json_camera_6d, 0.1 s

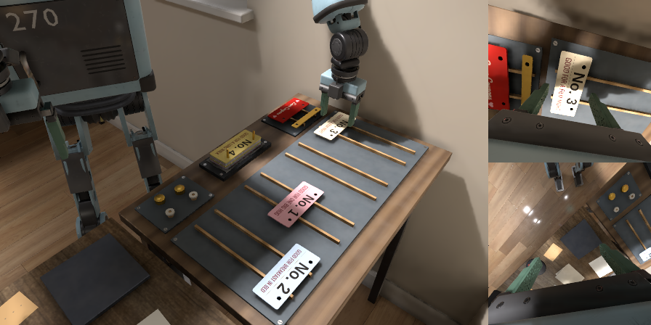R -352 -7 596, 2 77 64, 95 -22 24, 110. L 263 -131 1058, 2 77 64, 75 41 -52, 76. Base. Camera 627, -2 -77 -64
{"right": {"position": [-0.352, -0.007, 0.596], "rotation": [-0.322, -0.605, 0.728, 0.947, -0.219, 0.237], "gripper": 0.110}, "left": {"position": [0.263, -0.131, 1.058], "rotation": [0.663, -0.493, 0.563, 0.748, 0.413, -0.520], "gripper": 0.076}, "base": [0.000, 0.000, 0.000]}

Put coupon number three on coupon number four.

{"right": {"position": [-0.352, -0.007, 0.596], "rotation": [-0.322, -0.605, 0.728, 0.946, -0.219, 0.237], "gripper": 0.110}, "left": {"position": [0.262, -0.131, 1.058], "rotation": [0.663, -0.495, 0.562, 0.748, 0.412, -0.520], "gripper": 0.076}, "base": [0.000, 0.000, 0.000]}
